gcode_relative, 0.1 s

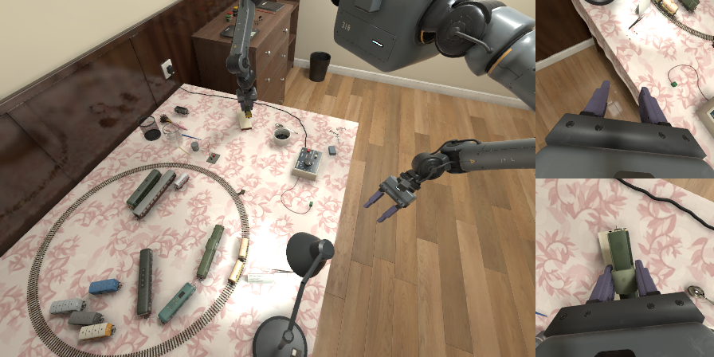R 272 -465 83, -10 -29 -95, -96 29 1, 37. L 202 361 173, 64 -1 -77, 0 -100 0, 52. Base. Camera 717 538 871, -31 -53 -79, -87 49 1

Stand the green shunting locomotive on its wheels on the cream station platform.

T1 G91 G1 X4.9 Y-2.2 Z-6.8 A0.0 B0.0 C0.0 S0.0
